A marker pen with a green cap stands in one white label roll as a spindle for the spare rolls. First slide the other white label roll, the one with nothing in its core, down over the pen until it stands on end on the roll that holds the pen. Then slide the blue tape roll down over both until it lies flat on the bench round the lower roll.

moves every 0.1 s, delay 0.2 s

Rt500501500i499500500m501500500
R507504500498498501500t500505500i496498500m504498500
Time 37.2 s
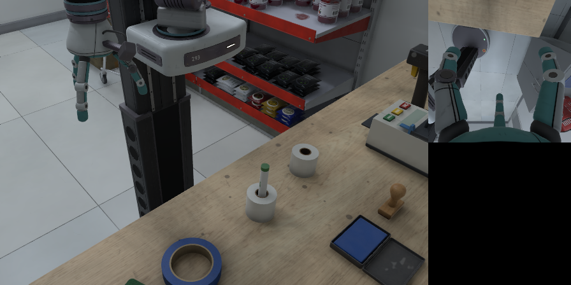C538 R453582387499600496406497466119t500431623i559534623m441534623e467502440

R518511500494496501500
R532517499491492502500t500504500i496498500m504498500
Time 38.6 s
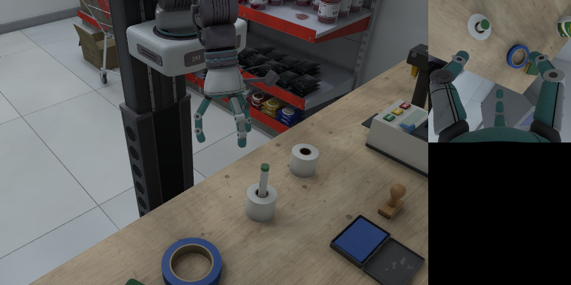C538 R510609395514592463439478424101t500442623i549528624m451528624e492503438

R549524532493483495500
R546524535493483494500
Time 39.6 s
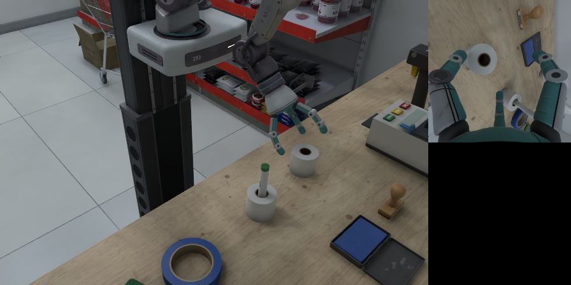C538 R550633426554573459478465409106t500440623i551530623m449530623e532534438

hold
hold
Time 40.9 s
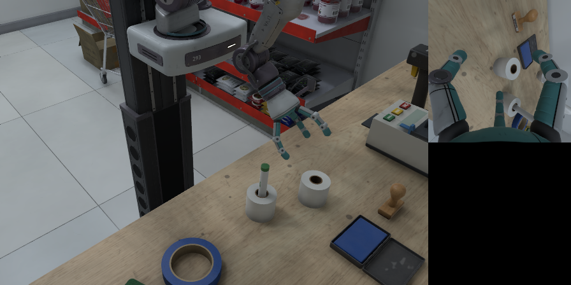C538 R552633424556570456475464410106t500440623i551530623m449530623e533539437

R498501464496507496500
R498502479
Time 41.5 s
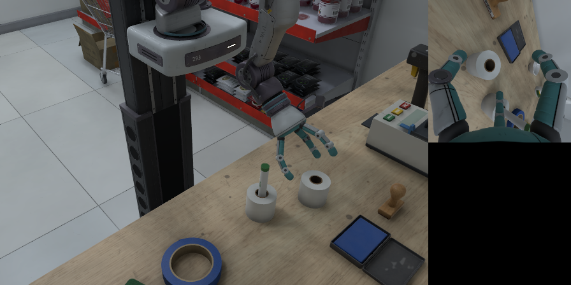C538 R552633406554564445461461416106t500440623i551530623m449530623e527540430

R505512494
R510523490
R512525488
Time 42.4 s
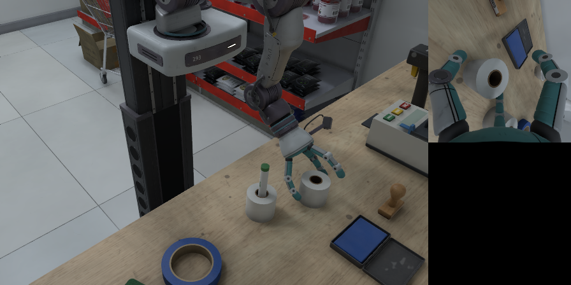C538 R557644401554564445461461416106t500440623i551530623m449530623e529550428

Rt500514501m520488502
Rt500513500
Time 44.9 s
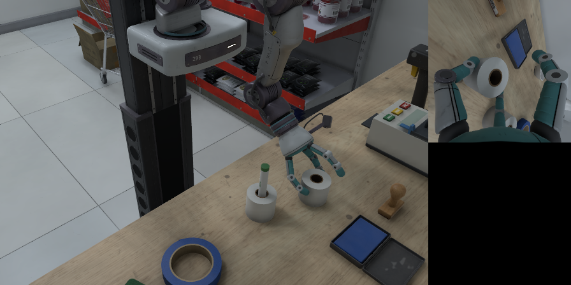C538 R557643401554564445461461416080t500459623i551530623m465520626e529548428

R498473500e499473501
R498478500e500479500
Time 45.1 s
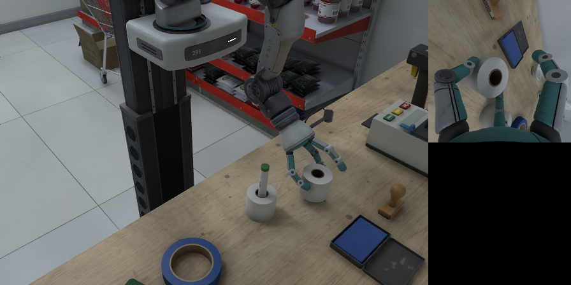C538 R557638401554564445461461416080t500459623i551530623m465520626e529544428

R499479500e500479500
R499480500e500480500
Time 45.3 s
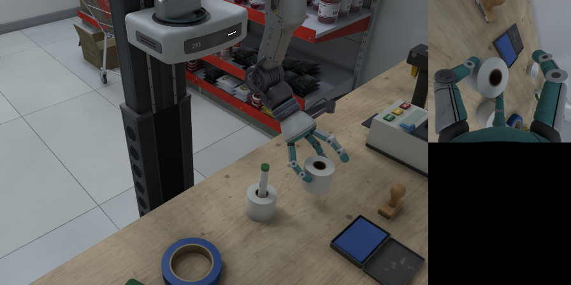C538 R557632401554564445461461416080t500459623i551530623m465520626e529538428

R498480500e500480500
R498479500e500480500
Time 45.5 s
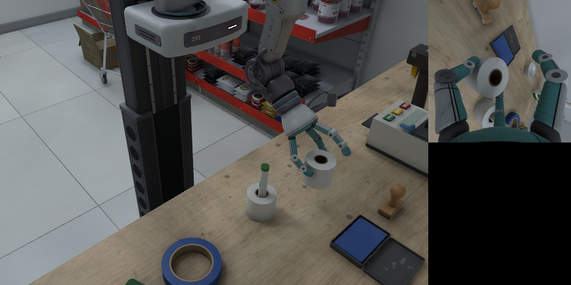C538 R557629401554564445461461416080t500459623i551530623m465520626e529534428

R498479500e500480500
R498480500e500481500
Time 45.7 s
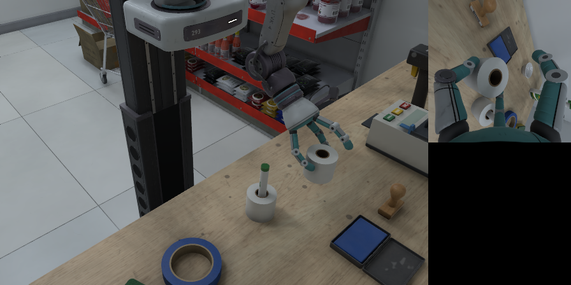C538 R557624401554564445461461416080t500459623i551530623m465520626e529530428

R498482500e501483500
R499487500e501488499
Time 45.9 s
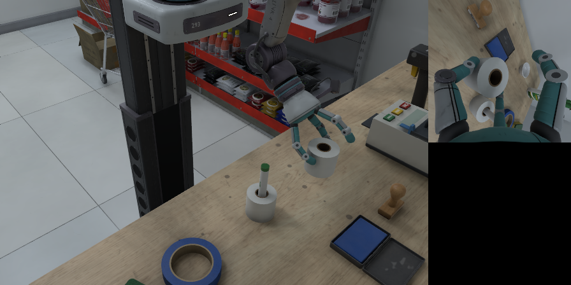C538 R557621401554564445461461416080t500459623i551530623m465520626e529526428

hold
hold
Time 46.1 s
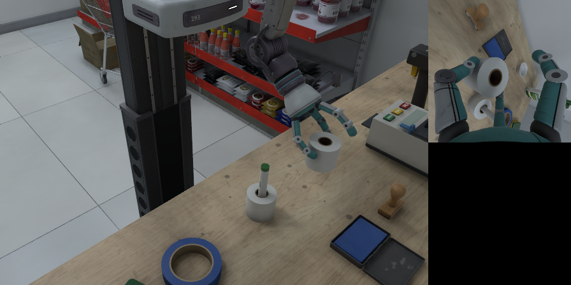C538 R557617401554564445461461416080t500459623i551530623m465520626e529522428

hold
R498498500
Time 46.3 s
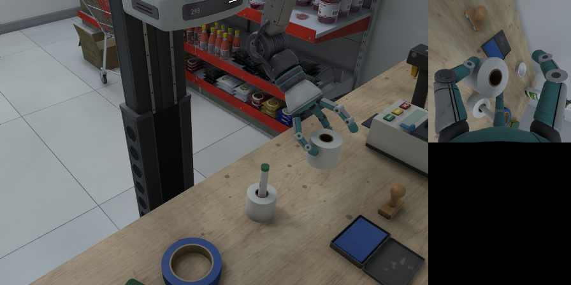C538 R557615401554564445461461416080t500459623i551530623m465520626e529521428

hold
R494496499500501500500
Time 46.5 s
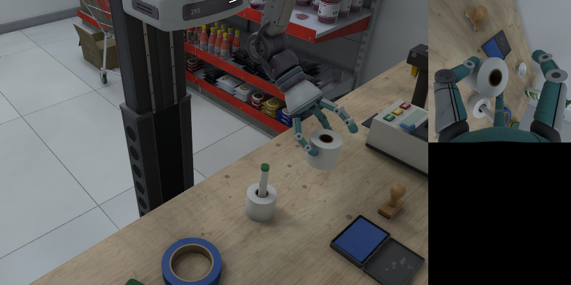C538 R557615401554564445461461416080t500459623i551530623m465520626e529521428

R486490495500503500500
R475485490500506500500
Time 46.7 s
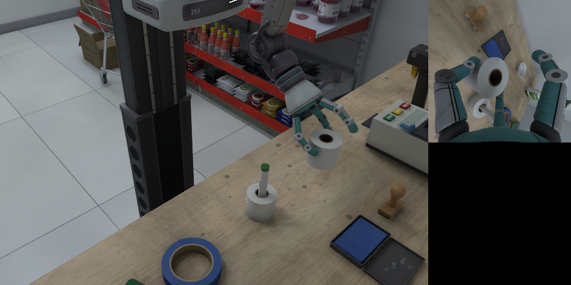C538 R557615401554564445461461416080t500459623i551530623m465520626e529521428

R463483485500510500500
R453484483500512500500
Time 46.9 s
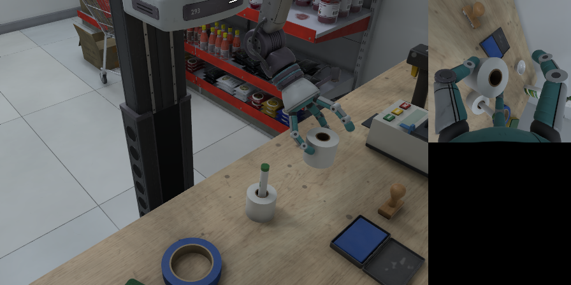C538 R554613400552564444459461418080t500459623i551530623m465520626e528520427

R448485482500514500500
R449489484500514500500
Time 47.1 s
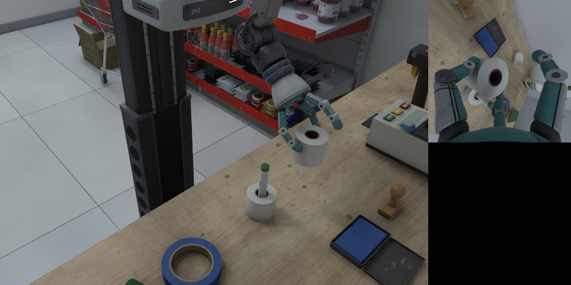C538 R546609397548564440453461421080t500459623i551530623m465520626e524517425

R455495486500512500500
R466500490500509500500
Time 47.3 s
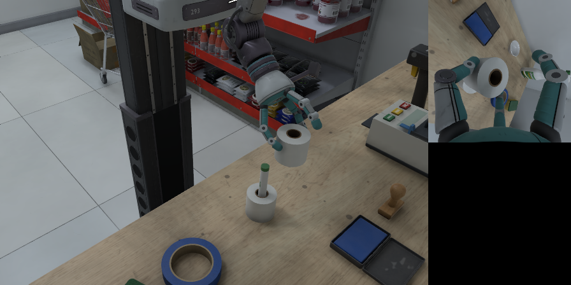C538 R536607393542564436445462426080t500459623i551530623m465520626e518514422

R481501495500505500500
hold
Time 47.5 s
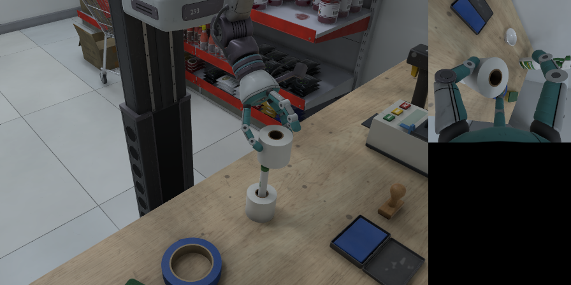C538 R528606391537564433440461430080t500459623i551530623m465520626e513513418

hold
R498499500
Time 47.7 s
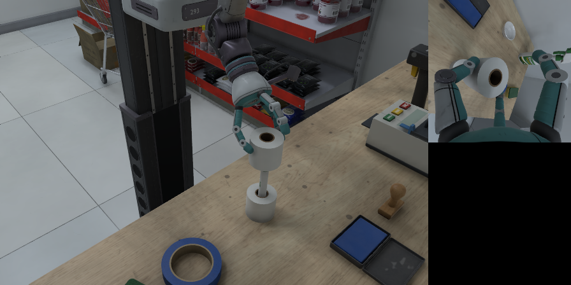C538 R525606390535564432438462432080t500459623i551530623m465520626e511514417

R499501500
R500506500499498501500
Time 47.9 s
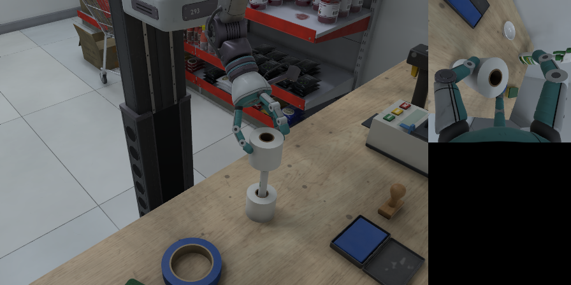C538 R525606390535564432438461432080t500459623i551530623m465520626e510514417

R501510501497497502500
R501513501497497502500
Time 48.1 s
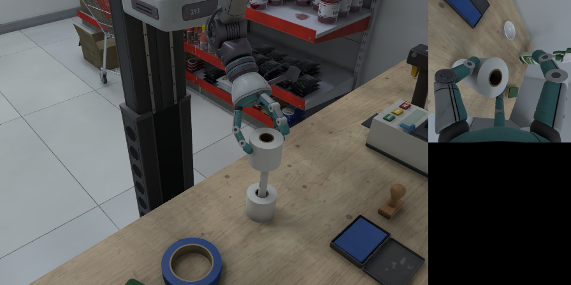C538 R525607390535564432438461432080t500459623i551530623m465520626e510514417

R501516501498498501500
R500522502
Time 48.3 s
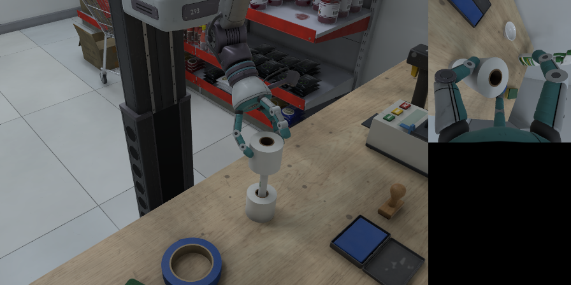C538 R525609390536563431440459431080t500459623i551530623m465520626e511517416

R499527502
R498532501
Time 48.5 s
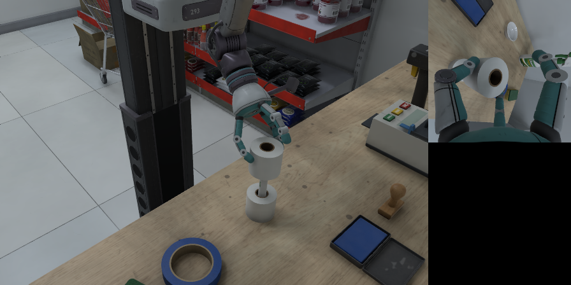C538 R526613390536562431441458431080t500459623i551530623m465520626e512521415

R498532501
R499527501
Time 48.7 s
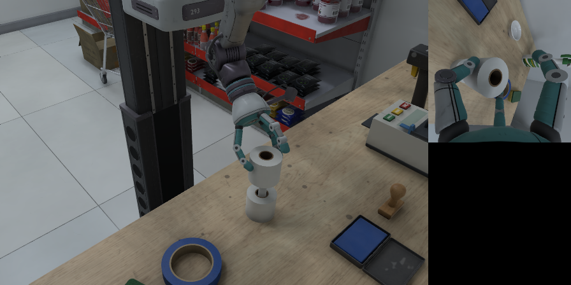C538 R526619390536562431441458431080t500459623i551530623m465520626e512527415

R499518501
R499508501
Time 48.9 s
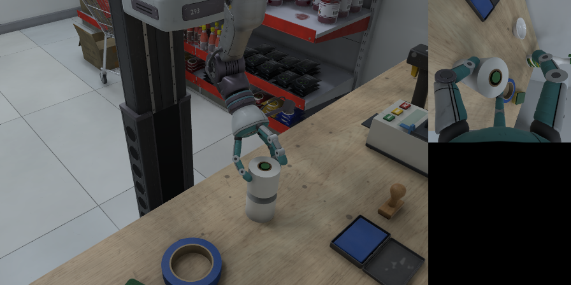C538 R526626390536562431441458431080t500459623i551530623m465520626e512534414

hold
hold
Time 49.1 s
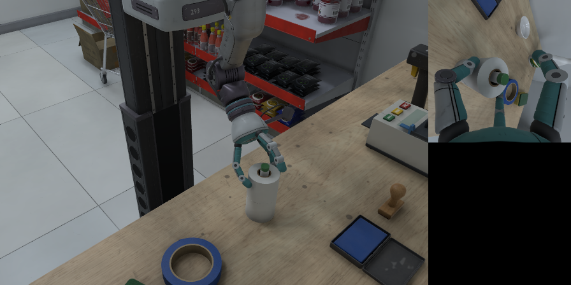C538 R526629390536562431441457431080t500459623i551530623m465520625e512538415

hold
Rt500485500i506503500m491505500
Rt500488501i514508495m483510498
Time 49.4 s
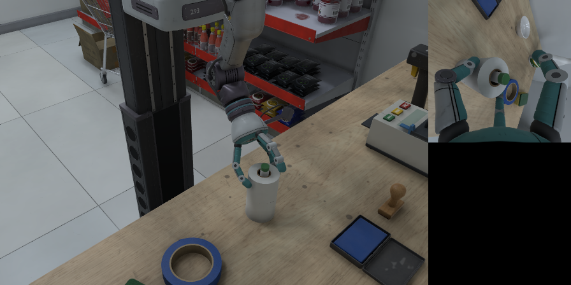C538 R526629390536562431441458431080t500460623i551530623m465520626e512539415

Rt500480498i519511490m480512497
Rt500475494i519511489m489506498
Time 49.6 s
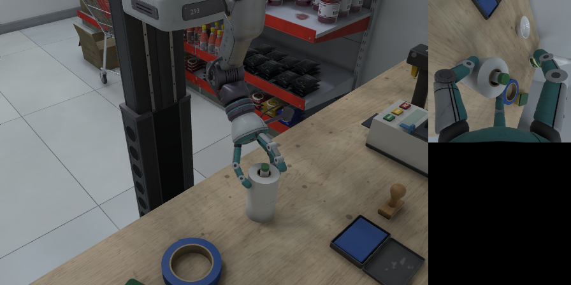C538 R526629390536562431441458431088t500454623i555532623m463521626e512539415

Rt500477493i514508491m502499499
Rt500483494i510506493m507496500
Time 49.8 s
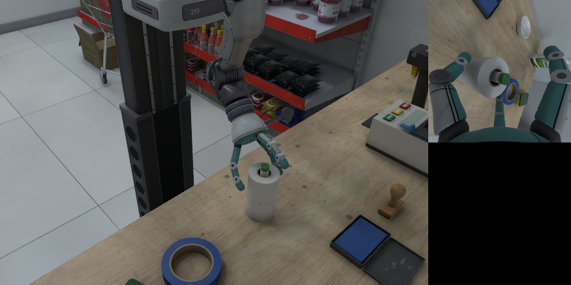C538 R526629390536562431441458431109t500446623i563537620m452528625e512539415

Rt500488495i507504494m507496500
Rt500491495
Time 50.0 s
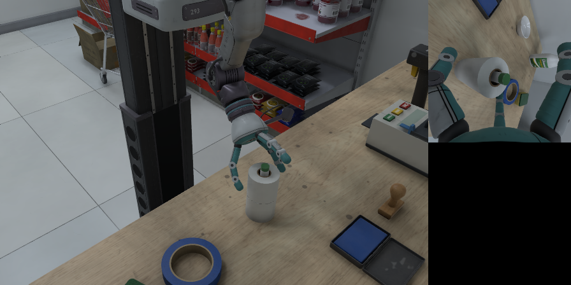C538 R526629390536562431441458431119t500426618i576544612m451528624e512539415

Rt500490494
Rt500488492
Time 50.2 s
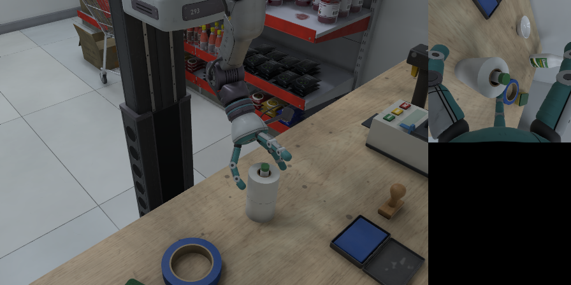C538 R526629390536562431441458431119t500419615i580546609m455526624e512539415

hold
Rm501500499
